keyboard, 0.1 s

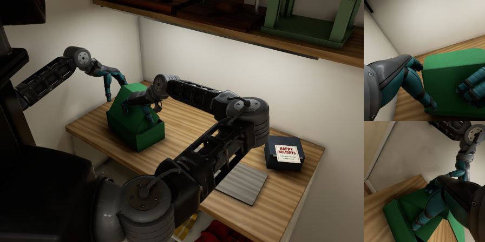R -168 651 905, -9 96 25, -94 -16 29, 93, tips 15 -9 124, 21 97 125, 4 100 126, -12 108 121. L -260 614 1024, 25 96 -13, -46 1 -89, 96, tips 15 12 123, 21 -96 126, 4 -106 126, -12 -107 122. Base. Camera 778, 0 60 80, 100 0 0

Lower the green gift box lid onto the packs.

R> s1 l1 x2 L> d8 r8 w1 j2 index 0 -7 -2
